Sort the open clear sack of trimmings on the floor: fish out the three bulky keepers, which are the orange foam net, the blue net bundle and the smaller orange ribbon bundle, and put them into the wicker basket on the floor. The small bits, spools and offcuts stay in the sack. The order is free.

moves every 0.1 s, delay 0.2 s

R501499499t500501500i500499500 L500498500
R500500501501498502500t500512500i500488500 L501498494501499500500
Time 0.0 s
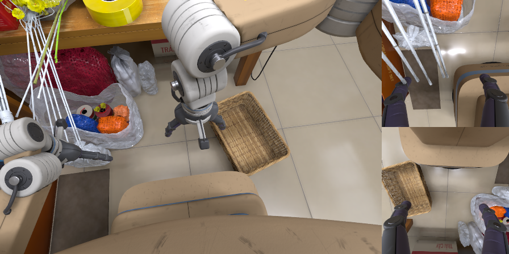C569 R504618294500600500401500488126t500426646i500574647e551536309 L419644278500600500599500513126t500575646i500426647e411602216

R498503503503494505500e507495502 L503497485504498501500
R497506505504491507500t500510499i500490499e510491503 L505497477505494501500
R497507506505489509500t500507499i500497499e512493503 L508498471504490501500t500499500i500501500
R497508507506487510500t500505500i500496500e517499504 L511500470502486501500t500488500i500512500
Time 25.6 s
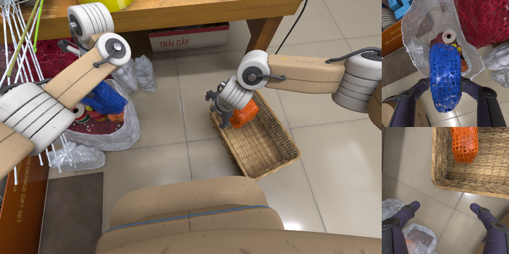C570 R523658326487596524543527414093t500444646i500554647e582570299 L429625332463592490521519596029t500524646i500478647e440569280

R475478493496507516500t500504500i500492500 L536494509510497487500e509505497
R476478493496507516500t500498500i500505500 L540511494507496486500e504522488
R476479492495507516500 L540521484505496486500e501532481
R476478492495507516500 L537525476503497488500e501535477
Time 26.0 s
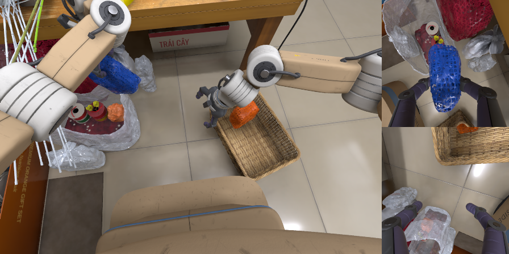C570 R512649323467592521526530408083t500448646i500547647e587570298 L441616341478598503521501598029t500524646i500478647e444564282

R476479492494507516500 L536528471501497488500e503535474
R477479493494506515500 L533525470501497489500e504532472
R479482493495505514500 L528521470501497490500e505527473
R482484495496505512500 L523515472500497491500e503523475
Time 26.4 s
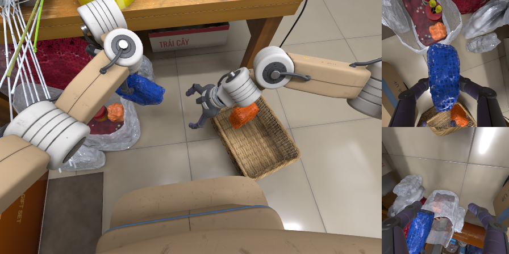C570 R501640319449584519509526404089t500447646i500552647e590573296 L459627333496600508516493599029t500524646i500478647e444578273

R484487495496504510500 L518511474499497493500
R489490496497502507500 L512506480500498495500
R495495498 L505501490
hold
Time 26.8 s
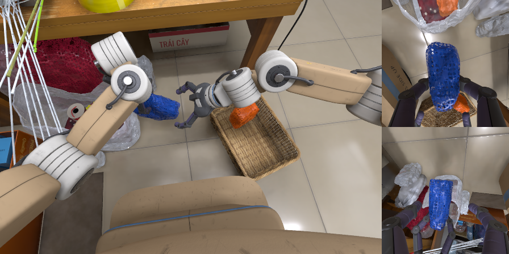C570 R492633317436575517497520402089t500447646i500552647e591575294 L470635321508599509510491599029t500524646i500478647e444589262

hold
hold
hold
hold
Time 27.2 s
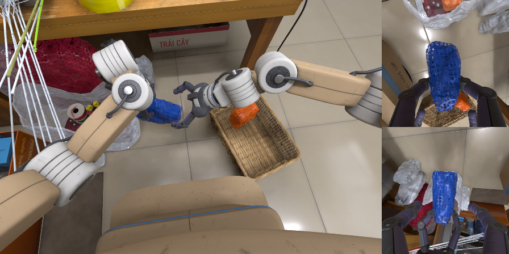C570 R491632316434573516496519402089t500447646i500552647e591576293 L471636319510599509509490599029t500524646i500478647e443590260

R500499500 L499499500
hold
hold
hold
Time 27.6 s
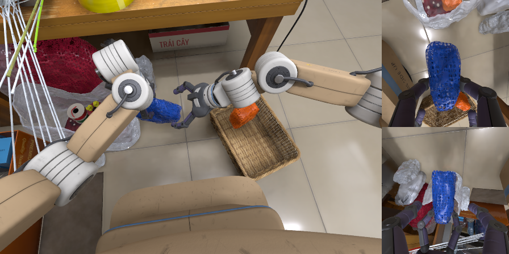C570 R491632316434573516496519402089t500447646i500552647e591576293 L471636319510599509509490599029t500524646i500478647e444590260

R491507503499499500500
R482515507498497500500
R479518508499497500500
R480518506
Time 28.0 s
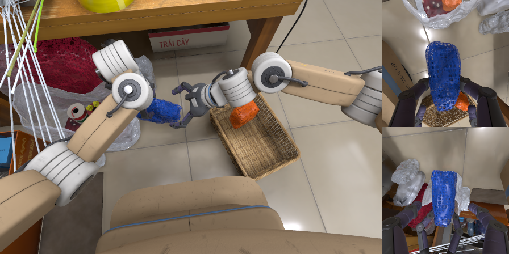C570 R488635317434574515498517402089t500447646i500552647e589576294 L471636319510599509509490599029t500524646i500478647e444590260

R484516503
R488512502
R493506501
hold
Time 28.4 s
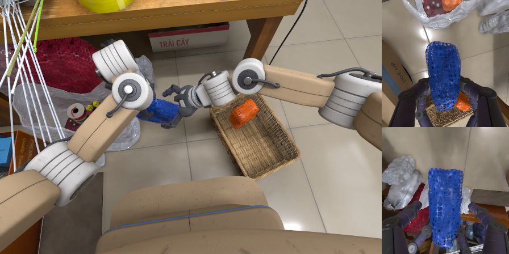C570 R480642320433574512500517401089t500446646i500552647e579578294 L471636319510599509509490599029t500524646i500478647e444590260

hold
Rt500508500i500495500
Rt500514500i500489500
Ri500489500
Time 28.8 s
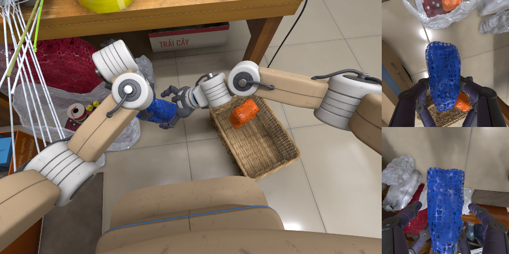C570 R479644320434574513500517401089t500447646i500552647e577579293 L471636319510599509509490599029t500524646i500478647e444590260

Ri500489500
Ri500489500
Rt500502500i500488500
Rt500511500i500489500
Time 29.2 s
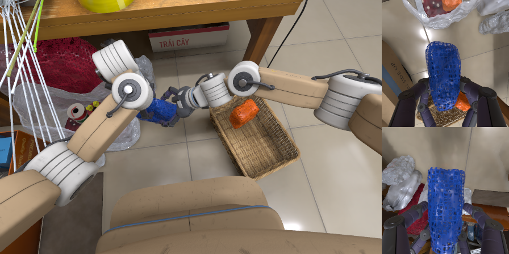C570 R479644320434574513500517401063t500460646i500540647e577579293 L471636319510599509509490599029t500524646i500478647e444590260

Rt500512500i500494500
Rt500501499i500497499
Rt500505498i500488497
Rt500510497i500480495
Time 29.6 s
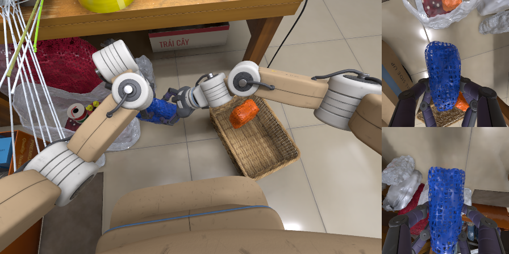C570 R479644320434574513500517401044t500469647i500530647e577579293 L471636319510599509509490599029t500524646i500478647e444590260

Rt500515497i500478494
hold
Rt500506499i500492498
Rt500503500i500497500
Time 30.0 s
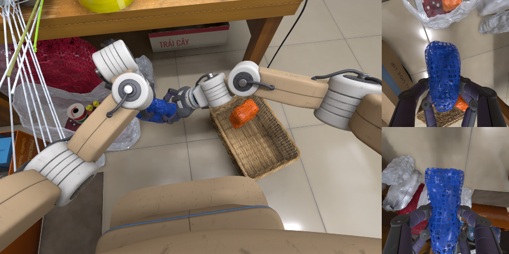C570 R479644320434574513500517401021t500477644i500514643e577579293 L471636319510599509509490599029t500524646i500478647e444590260

Rt500501501i500500501
Rt500500501i500500501
Ri500500501
hold
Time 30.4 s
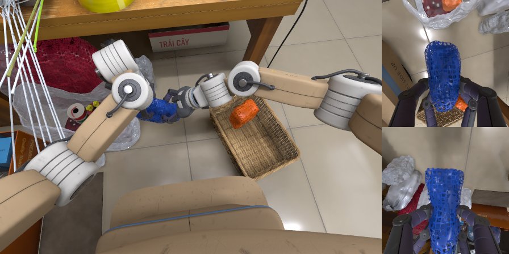C570 R479644320434574513500517401022t500477645i500515645e577579293 L471636319510599509509490599029t500524646i500478647e444590260

hold
hold
Rt500501500i500498500
hold
Ri500499500
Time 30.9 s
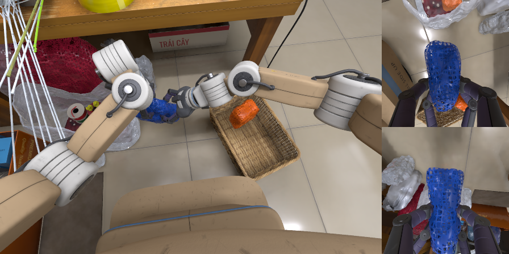C570 R479644320434574513500517401025t500476646i500517646e577579293 L471636319510599509509490599029t500524646i500478647e444590260

hold
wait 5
Rt500501500
hold
hold
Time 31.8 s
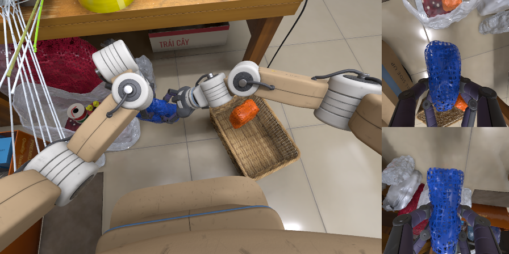C570 R479644320434574513500517401027t500475646i500519647e577579293 L471636319510599509509490599029t500524646i500478647e444590260

hold
hold
hold
hold
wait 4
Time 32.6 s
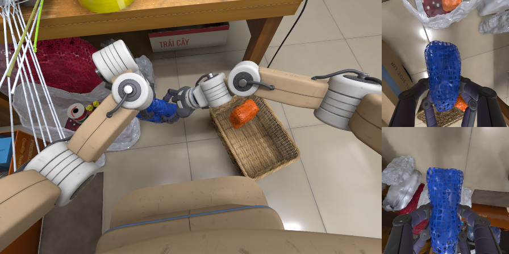C570 R479644320434574513500517401027t500475646i500519647e577579293 L471636319510599509509490599029t500524646i500478647e444590260

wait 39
Li500502499
Lt500506500i500495500
Lt500519501i500481501
Lt500526500i500472500
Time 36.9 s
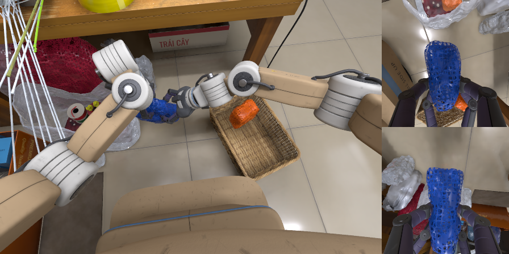C570 R479644320434574513500517401027t500475646i500519647e577579293 L471636319510599509509490599030t500524646i500478647e444590260

Lt500522499i500476499
hold
Lt500504499
hold
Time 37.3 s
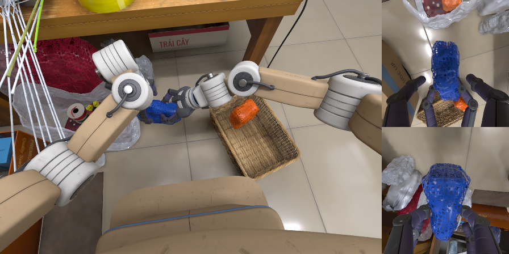C570 R479644320434574513500517401027t500475646i500519647e577579293 L471636319510599509509490599082t500550646i500452647e444590260

R502498499 L499499499
R512496498500499499500 L494500500501499501500
R524495496501498498500 L488502501501499503500
R537496495502496495500 L484503502501498504500
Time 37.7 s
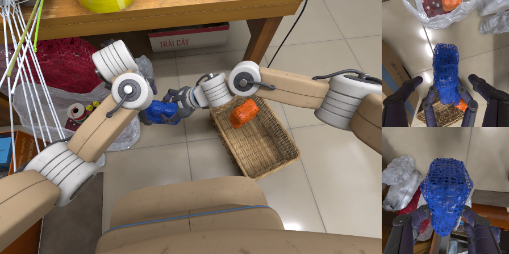C570 R480643320434574513500517401027t500475646i500519647e577579293 L471636319510599509509490599088t500552646i500448647e444590260

R546497494503494492500 L482504502502497504500
R550498495504493491500 L479504502502497505500
R552500495504492490500 L477504502502497505500
R555501494503491489500 L474503504502497506500
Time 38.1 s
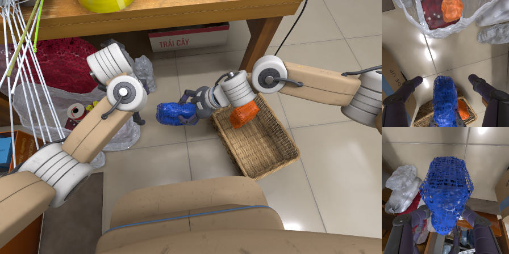C570 R497642318439579512507520402027t500475646i500519647e589576293 L464638320504599511506488599088t500552646i500448647e440591260

R555501494503491489500 L474502504502497506500
R553501495503491489500 L474502503502497505500
R554502495503491488500 L474502503502497505500
R553504494502491488500 L474502503502497505500
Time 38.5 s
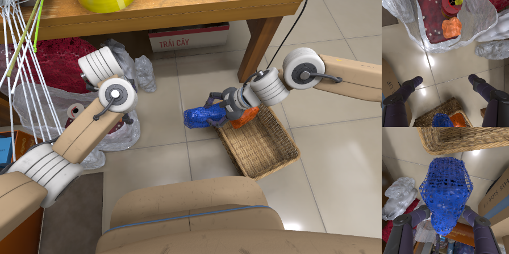C570 R520643316451586510523524406027t500475646i500519647e604570292 L452640322495599514503486599088t500552646i500448647e435591259

R554506494502490488500 L473503503502498504500
R552508494501490489500e519486493 L474504503502498504500
R550511493501490489500e516488493 L475505504502498504500
R547517492501490488500 L476507505502498504500
